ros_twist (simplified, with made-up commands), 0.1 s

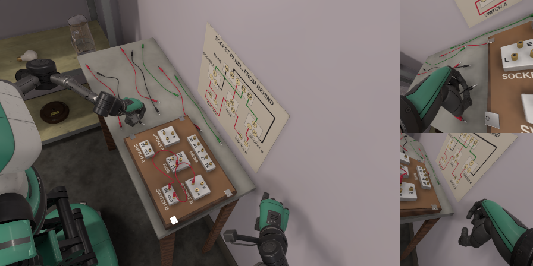R 672 -342 115, 22 22 -95, 68 67 31, 13, tips 17 26 106, 17 66 108, 6 43 74, -10 40 66, -22 39 60. L 498 186 17, 5 -3 -100, -86 -51 -3, 0, tips 18 -37 106, 19 -54 107, 7 -45 63, -10 -42 56, -22 -41 51. Base. Camera 313 -462 900, 35 46 -82, 87 -48 10

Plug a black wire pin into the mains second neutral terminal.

right_twist: {linear: {x: 0.000, y: 0.000, z: 0.000}, angular: {x: 0.00, y: 0.00, z: 0.00}}
right_gripper: {position: 0.008}
right_thumb: {thumb_x: 0.003, thumb_y: 0.011, thumb_z: 0.001}
right_index: {index_x: 0.009, index_y: -0.026, index_z: 0.000}
right_middle: {middle_x: 0.000, middle_y: 0.000, middle_z: 0.000}
right_ring: {ring_x: 0.000, ring_y: 0.000, ring_z: 0.000}
right_little: {little_x: 0.000, little_y: 0.000, little_z: 0.000}
left_twist: {linear: {x: 0.043, y: -0.044, z: 0.130}, angular: {x: 0.42, y: -0.02, z: -0.43}}
left_gripper: {position: 0.000}
left_thumb: {thumb_x: 0.000, thumb_y: 0.000, thumb_z: 0.000}
left_index: {index_x: 0.000, index_y: 0.000, index_z: 0.000}
left_middle: {middle_x: 0.000, middle_y: 0.000, middle_z: 0.000}
left_ring: {ring_x: 0.000, ring_y: 0.000, ring_z: 0.000}
left_little: {little_x: 0.000, little_y: 0.000, little_z: 0.000}
cmd_vel: {linear: {x: 0.000, y: 0.000}, angular: {z: 0.00}}
